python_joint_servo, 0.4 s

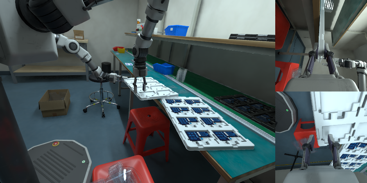R joints 132 46 124 -100 -32 16, 403 -431 810, 2 -8 -100, 72 -69 7, 41. L joints 69 -21 36 117 -67 -61, 622 -197 759, 25 -97 2, 4 3 100, 14. Torso joints 639. Camera -228 -709 1104, 83 38 -41, 45 -89 8
right.servo_j([2.309, 0.796, 2.162, -1.741, -0.561, 0.282])
right.gripper.move(0.041)
left.servo_j([1.202, -0.368, 0.621, 2.035, -1.172, -1.071])
left.gripper.move(0.014)
torso.move(0.639)

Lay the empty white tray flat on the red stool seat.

right.servo_j([2.307, 0.795, 2.178, -1.775, -0.561, 0.277])
left.servo_j([1.201, -0.368, 0.621, 2.035, -1.173, -1.072])
left.gripper.move(0.010)
